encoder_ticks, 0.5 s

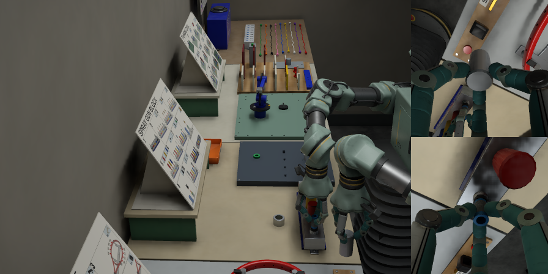R joints 108 -22 -102 63 -96 98 57, 425 222 80, 0 0 -100, -100 9 0, 12, tips 0 -13 146, 13 8 146, -12 7 146. L joints 120 74 -96 111 -127 139 40, 380 423 172, 0 0 -100, 57 82 0, 26, tips 0 21 146, 18 -11 146, -18 -11 147. Torso joints 299. Base. Camera 693 1539 1037, 2 -89 -46, -100 0 -5
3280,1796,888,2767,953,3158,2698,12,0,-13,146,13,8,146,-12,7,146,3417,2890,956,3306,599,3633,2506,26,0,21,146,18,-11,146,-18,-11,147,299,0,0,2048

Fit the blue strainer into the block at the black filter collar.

3278,1796,888,2769,952,3156,2701,24,0,-21,146,19,11,146,-19,11,147,3417,2889,956,3306,599,3634,2506,11,0,7,140,-3,1,134,4,1,134,299,0,0,2048
